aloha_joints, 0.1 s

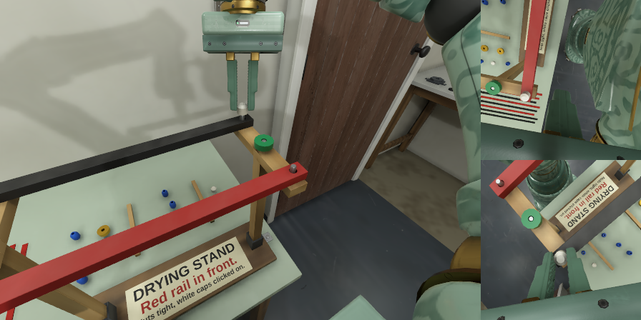R joints 131 41 -101 91 -92 129 36, 434 -195 1171, -30 17 -94, 49 87 0, 17. L joints 137 27 -66 121 -84 127 -29, 232 91 1238, 1 0 -100, -100 2 -1, 0. Torso joints 298. Base. Head -29 43. Camera 155 -40 1339, 64 -35 -68, -48 -88 0
[2.393, 0.477, -1.157, 2.119, -1.467, 2.223, -0.507, 0.00, 2.286, 0.722, -1.770, 1.593, -1.611, 2.260, 0.636, 0.15, 0.298, 0.000, 0.000, 0.000, -0.498, 0.749]

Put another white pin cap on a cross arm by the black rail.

[2.393, 0.477, -1.158, 2.119, -1.468, 2.223, -0.507, 0.00, 2.276, 0.726, -1.767, 1.604, -1.613, 2.246, 0.647, 0.00, 0.298, 0.000, 0.000, 0.000, -0.495, 0.750]
